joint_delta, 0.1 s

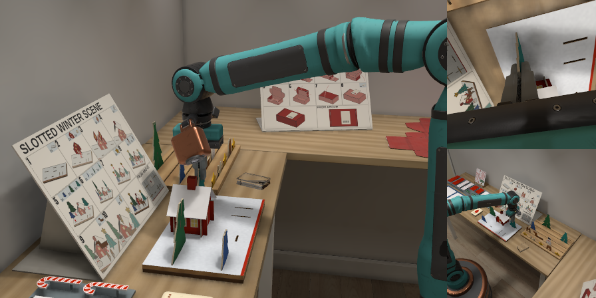R joints 3 -1 107 -1 76 -107, 631 -33 99, -4 -1 -100, -97 -25 4, 3. Base. Camera 104 933 548, 41 -85 -33, -90 -43 0

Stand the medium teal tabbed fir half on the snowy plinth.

R500502501500497500498 B500500500
